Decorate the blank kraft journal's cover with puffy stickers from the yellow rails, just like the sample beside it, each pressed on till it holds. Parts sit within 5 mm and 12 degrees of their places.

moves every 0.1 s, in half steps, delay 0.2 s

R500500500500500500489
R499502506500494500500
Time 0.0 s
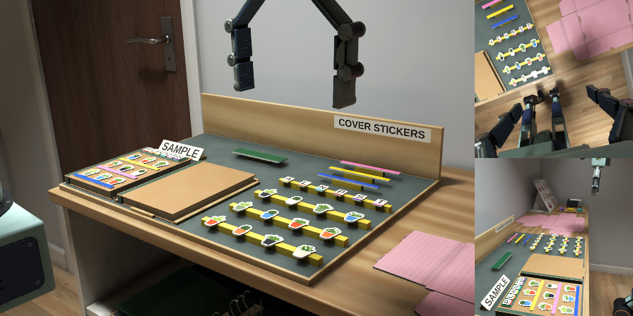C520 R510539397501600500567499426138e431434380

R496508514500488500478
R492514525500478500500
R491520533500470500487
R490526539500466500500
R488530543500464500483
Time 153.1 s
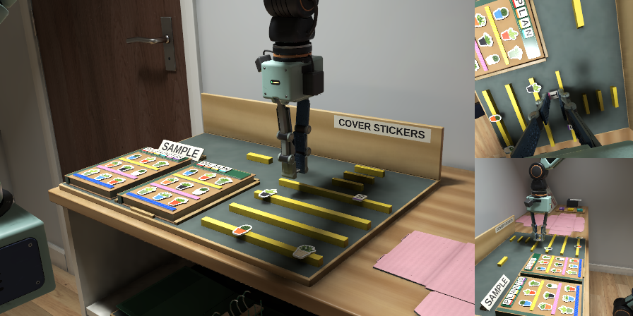C520 R516586471500600500567500574021e468464418

R424502551
R431504546
R446506537
R460506526
R478504515
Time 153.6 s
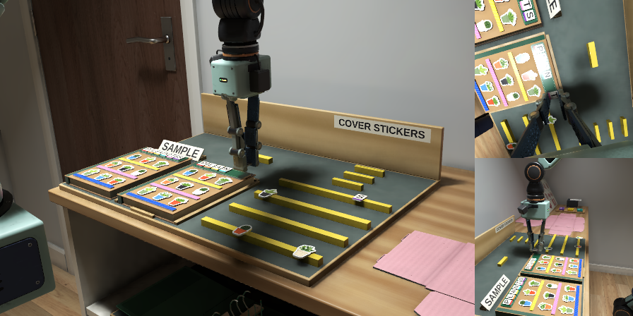C520 R496587484500600500567500574021e459462425

hold
hold
hold
R500506498
R500512498
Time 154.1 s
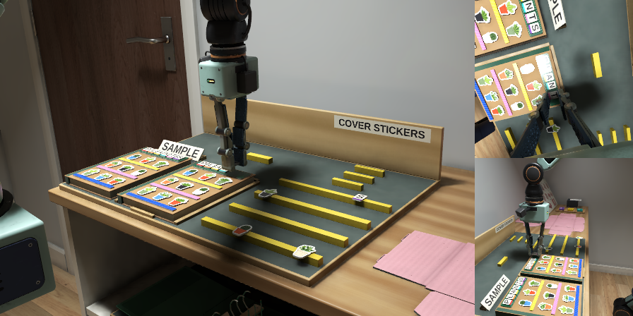C520 R492587487500600500567500574021e457462428

R500512498
R500508500
hold
R500502500500500500505
hold
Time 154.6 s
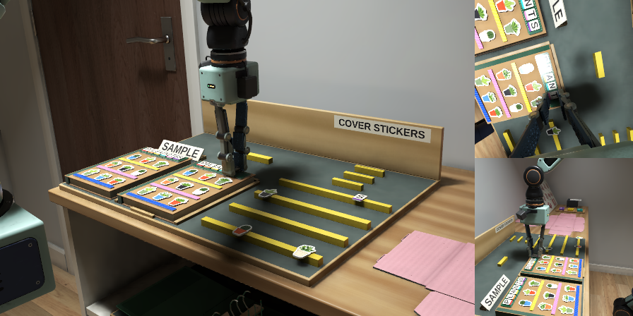C520 R492590487500600500567500574021e457463428

hold
hold
hold
R500496500
R500490500
R500490500
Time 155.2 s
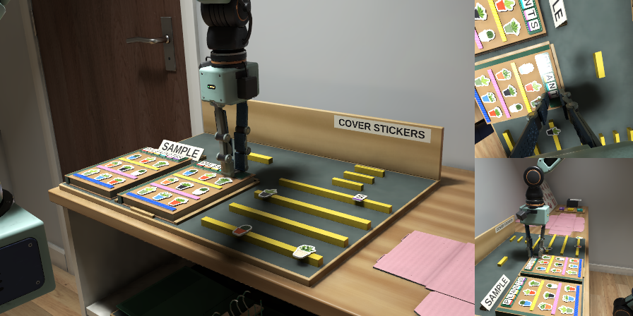C520 R492590487500600500567500574027e457464428

hold
hold
R502500500500500500488
hold
R500500500
hold
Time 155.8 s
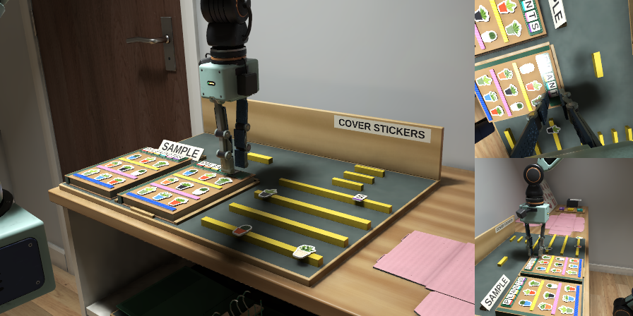C520 R492588487500600500567500574027e457463428

hold
R500504500
R500510500
R500512500
R500510500
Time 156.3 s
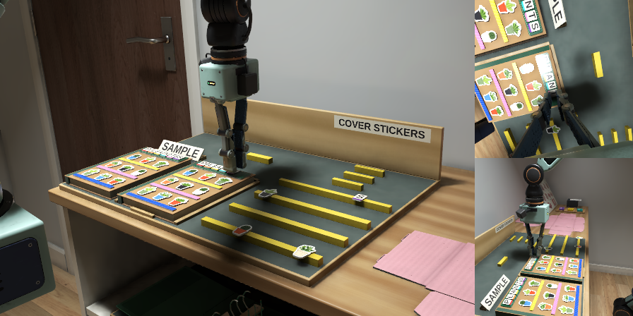C520 R492588487500600500567500574015e457463428

R500508500
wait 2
R500502500
R500496500
R500488500
R502484498500500500504
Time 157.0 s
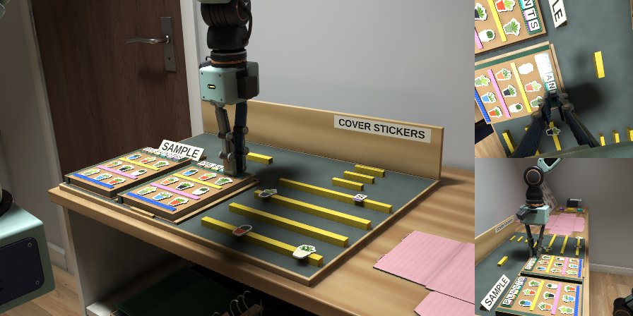C520 R492590487500600500567500574014e457464428

R518486488
R536492477500500500508
R558494464e518498485
R571494454500500500504e525502479
R580496449
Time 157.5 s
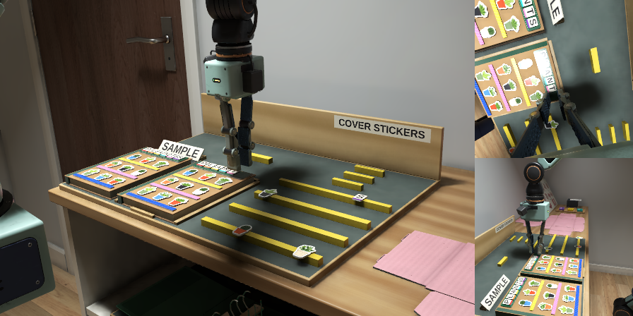C520 R496587484500600500567500574023e458462426

R585498446500500500505
R585498446
R585500446
R583504447
R581506447
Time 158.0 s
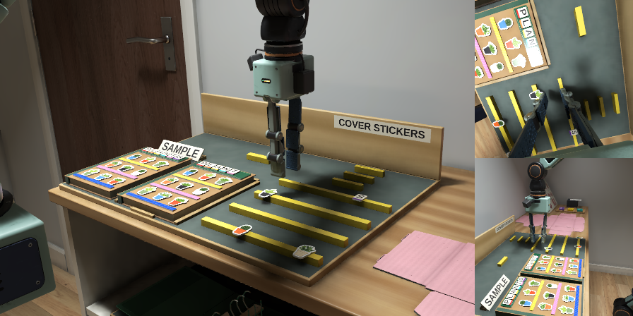C520 R517586471499600500567500574033e468464419

R581508447
R571508454
R558510462
R542508474
R522504487
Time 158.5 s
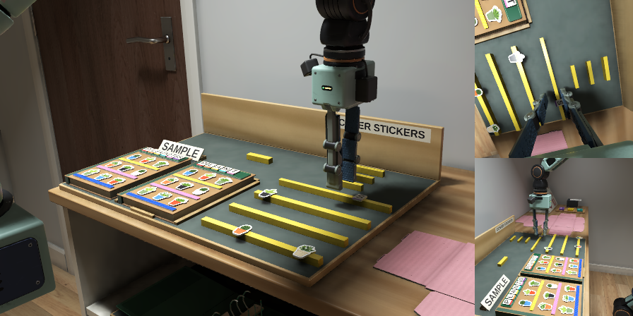C520 R539587456499600500567501574033e479471412

hold
hold
hold
hold
R500512500
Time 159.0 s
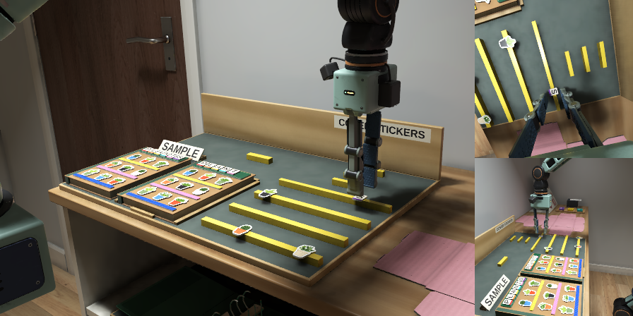C520 R544588453499600500567500574033e482473411

R500524500
R500526500
R500518502
R500510502
R500506500
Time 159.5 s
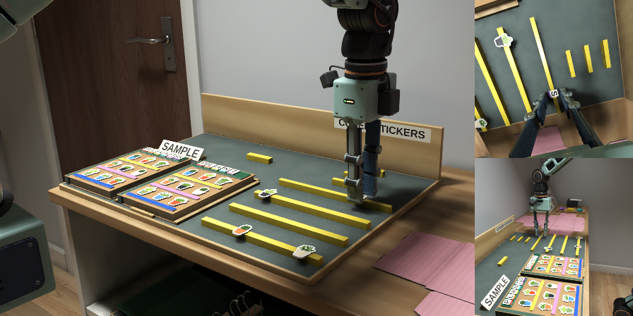C520 R544592453499600500567500574033e483475411

hold
hold
R500500500500500500486
hold
hold
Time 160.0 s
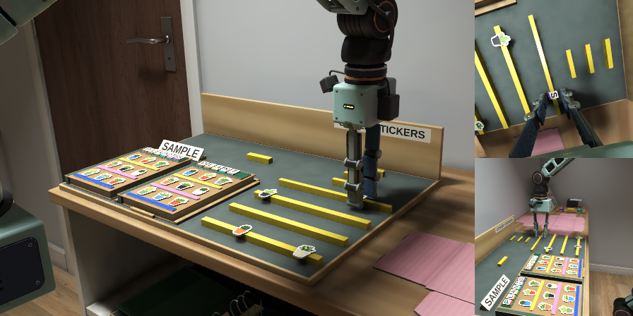C520 R544593453500600500567500574033e483476412

hold
R500496500
R500484500
R496472501
R482474510
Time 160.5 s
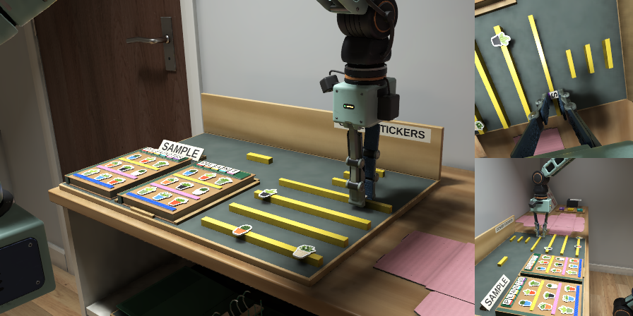C520 R544593453500600500567500574021e483476412

R467484521
R449490533
R435490541
R425490546
R424492548
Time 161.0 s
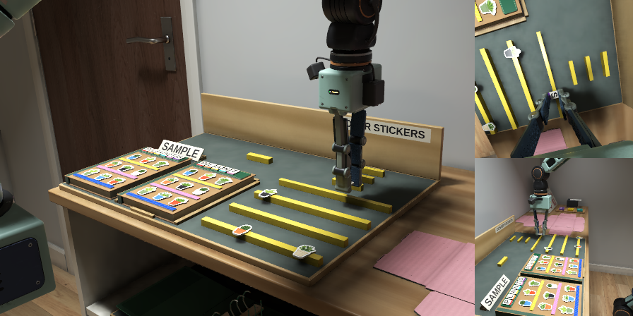C520 R538588457500600500567500574021e478470413

R424494548
R420498549e457480530
R420498549e457484530
R420500549
R429502544
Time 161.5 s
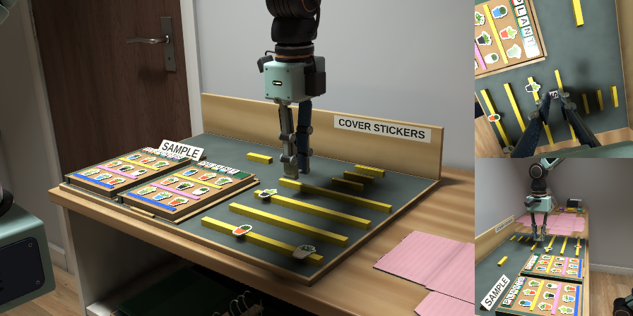C520 R517586470500600500567500574021e468464419

R435504541
R447506533
R460506524
R480504513
hold
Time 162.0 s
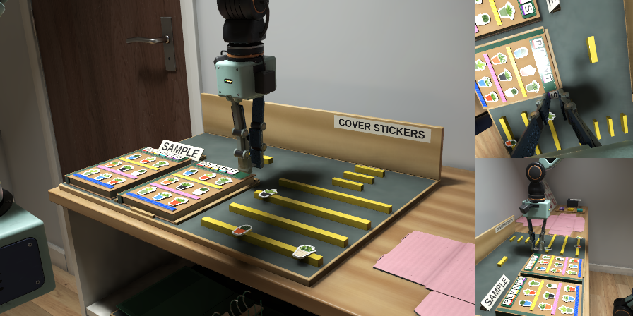C520 R498587482500600500567500574021e459462425

R500500500
hold
hold
R500506500
R500512498
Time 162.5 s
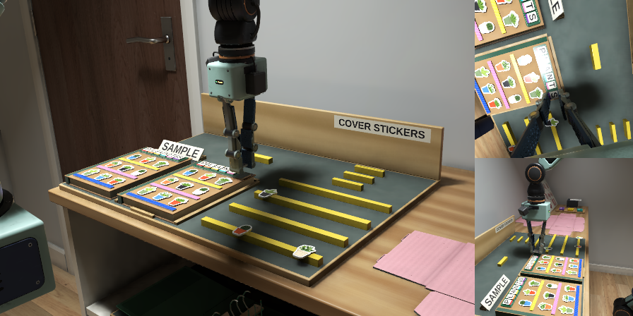C520 R496587483500600500567500574021e458462426

R500512498
R500508500
R500504500
R500504500500500500505
R500502500
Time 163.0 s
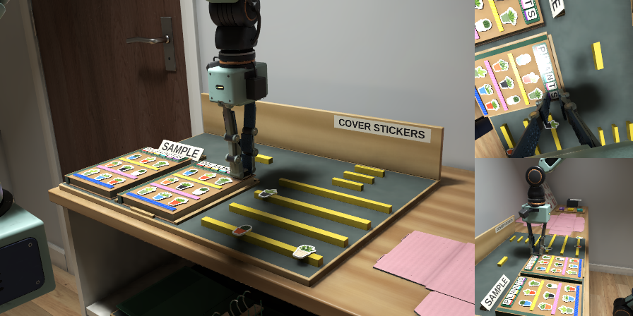C520 R496590483500600500567500574021e459463427

hold
hold
hold
R500494500
R500490500
R500490500
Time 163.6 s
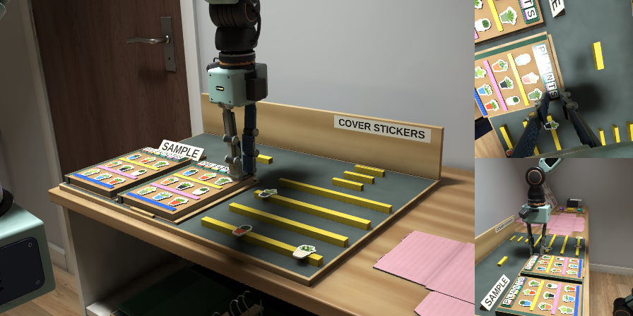C520 R496590483500600500567500574026e459463427

hold
hold
R500500500500500500488
hold
hold
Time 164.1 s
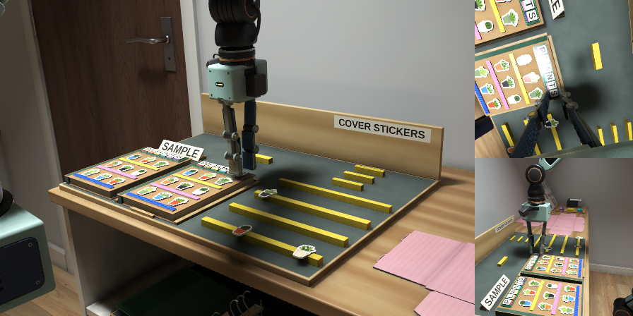C520 R496588483500600500567500574027e458462426

hold
hold
R500506500
R500510500
R500512500
R500510500
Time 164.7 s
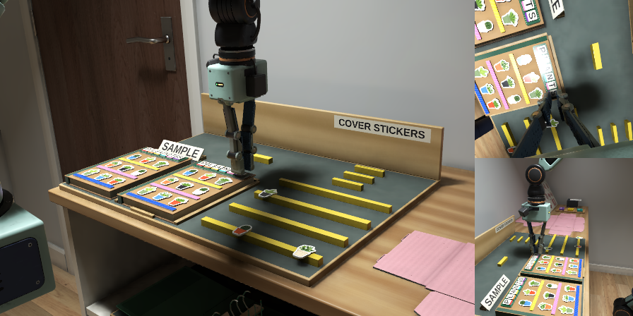C520 R496589483500600500567500574015e458463426

hold
R500508500
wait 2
R500502500
R500496500
R500490500
R500482498500500500534
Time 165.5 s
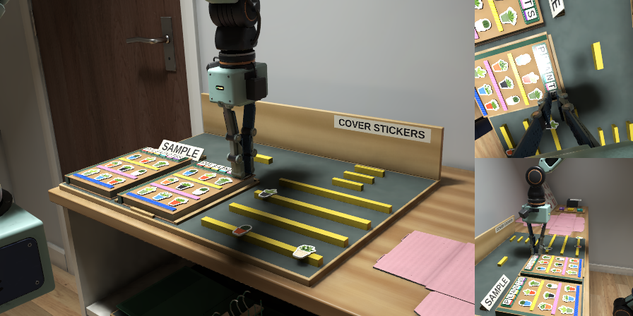C520 R496590483500600500567500574014e459463427

R504468488
R508454475500500500540
R512440459500500500540
R515434450500500500540
R518432444500500500540
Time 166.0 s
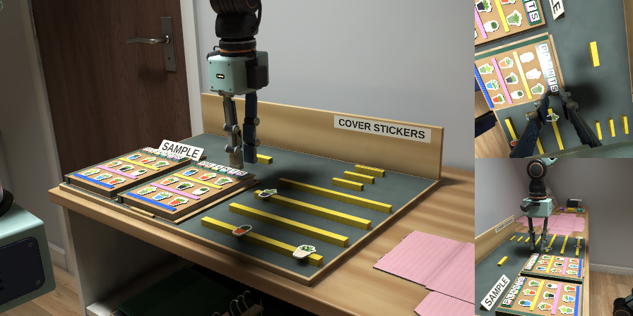C520 R497583481500600500567500574033e457459423

R519436440498500500540
R519444440498500500540
R519450442500500500540
R518458444500500502534
R517468450
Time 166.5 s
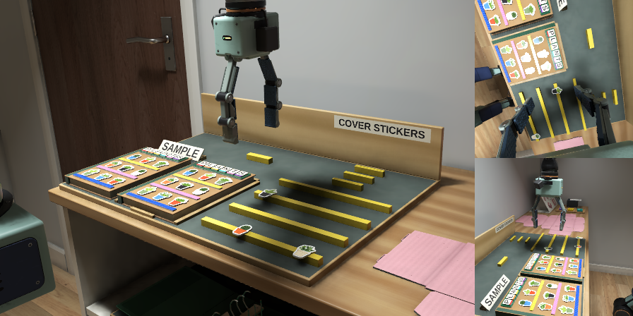C520 R501566466501600500567499574104e452448409

R514482462
R508490471498500500500
R504496484
hold
hold
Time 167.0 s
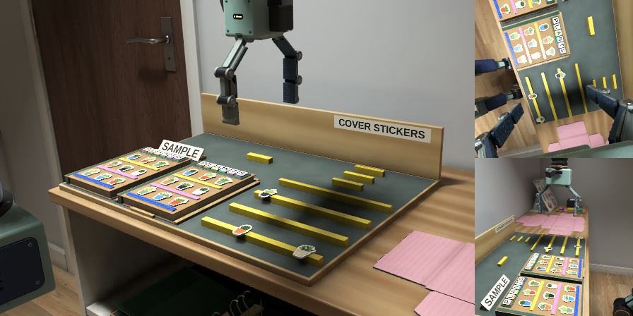C520 R505558454500600501567500575138e450444401

hold
hold
hold
hold
hold
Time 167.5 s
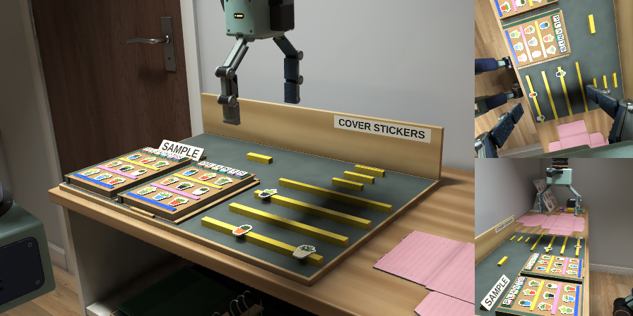C520 R505558453500600500567500575138e450444401

hold
hold
hold
hold
hold
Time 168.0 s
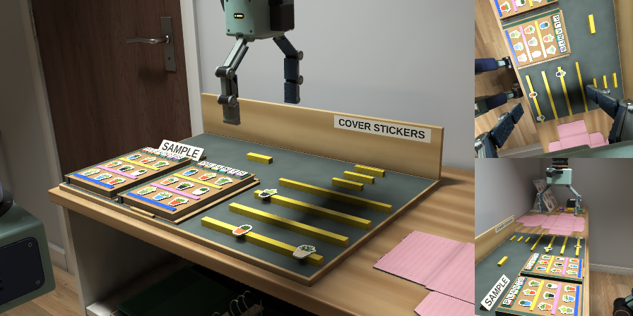C520 R505558453500600500567500575138e450444401

done
